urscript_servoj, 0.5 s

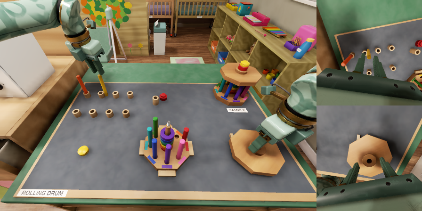R joints 125 73 -115 132 -118 99 4, 392 -302 74, 0 1 -100, 41 -91 0, 60. L joints 118 31 -107 65 -104 93 -20, 669 237 142, 16 -7 -98, -41 -91 0, 24. Torso joints 226. Base. Head 0 46. Camera 196 0 440, 69 0 -73, 0 -100 0
servoj([2.1815, 1.2654, -2.0016, 2.3109, -2.0619, 1.7337, 0.0690]) # right
rq_move(115) # right
servoj([2.0671, 0.5441, -1.8603, 1.1336, -1.8101, 1.6266, -0.3566]) # left
rq_move(200) # left
set_torso([0.226])
set_base([0.000, 0.000, 0.0000])
set_head([-0.0002, 0.8106])

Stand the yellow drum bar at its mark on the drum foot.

servoj([2.0608, 0.5441, -1.8598, 1.1340, -1.8111, 1.6209, -0.3536]) # left
rq_move(186) # left
set_base([0.000, 0.000, -0.0001])
